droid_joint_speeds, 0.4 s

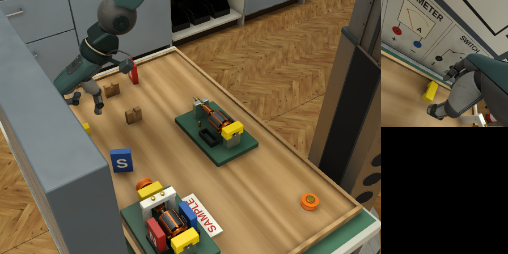R joints -5 80 72 -10 0, 705 74 68, 0 0 -100, 100 9 0, 39, tips 15 10 124, 15 84 125, 6 44 74. Torso joints 930. Base. Camera 630 792 665, -17 -71 -69, -97 24 -1

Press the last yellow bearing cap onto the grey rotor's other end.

[-0.02, 0.03, -0.01, -0.16, 0.02, 0.59, 0.000, 0.000, 0.000, 0.000, 0.000, 0.000, 0.000, 0.000, 0.000, 0.000, 0.000, 0.000, 0.000]
